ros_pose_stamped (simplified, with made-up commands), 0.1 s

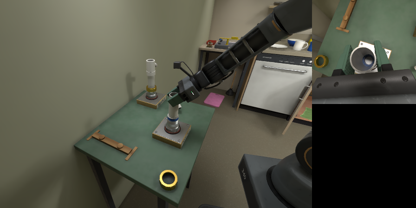R 454 -222 192, 77 14 -62, 17 -98 -1, 40. Camera 404 302 513, 18 -81 -55, -98 -21 -1
pose: {position: {x: 0.4536, y: -0.2220, z: 0.1923}, orientation: {x: -0.896, y: -0.077, z: -0.436, w: 0.041}}
gripper: {position: 0.0395}

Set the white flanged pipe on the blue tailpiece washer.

pose: {position: {x: 0.4536, y: -0.2220, z: 0.1873}, orientation: {x: -0.896, y: -0.077, z: -0.436, w: 0.041}}
gripper: {position: 0.0362}
